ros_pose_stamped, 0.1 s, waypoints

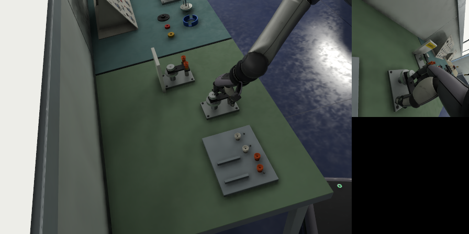R 559 -92 75, 0 0 -100, 82 -57 0, 29, tips 13 8 105, 12 63 105, 6 36 62, -8 34 55. Base. Camera 517 629 817, 19 -65 -74, -98 -12 -15
pose: {position: {x: 0.5585, y: -0.0924, z: 0.0749}, orientation: {x: 0.885, y: 0.466, z: -0.001, w: 0.000}}
gripper: {position: 0.0291}
thumb: {thumb_x: 0.0128, thumb_y: 0.0078, thumb_z: 0.1049}
index: {index_x: 0.0120, index_y: 0.0627, index_z: 0.1050}
middle: {middle_x: 0.0055, middle_y: 0.0362, middle_z: 0.0621}
ring: {ring_x: -0.0081, ring_y: 0.0339, ring_z: 0.0553}
base: {forward: 0.0000, left: 0.0000, turn_left: 0.000}

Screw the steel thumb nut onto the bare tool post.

pose: {position: {x: 0.5785, y: -0.0934, z: 0.0730}, orientation: {x: 0.884, y: 0.467, z: -0.002, w: -0.004}}
gripper: {position: 0.0339}
thumb: {thumb_x: 0.0128, thumb_y: 0.0075, thumb_z: 0.1039}
index: {index_x: 0.0137, index_y: 0.0752, index_z: 0.1050}
middle: {middle_x: 0.0048, middle_y: 0.0363, middle_z: 0.0613}
ring: {ring_x: -0.0082, ring_y: 0.0341, ring_z: 0.0549}
base: {forward: 0.0003, left: -0.0010, turn_left: 0.001}
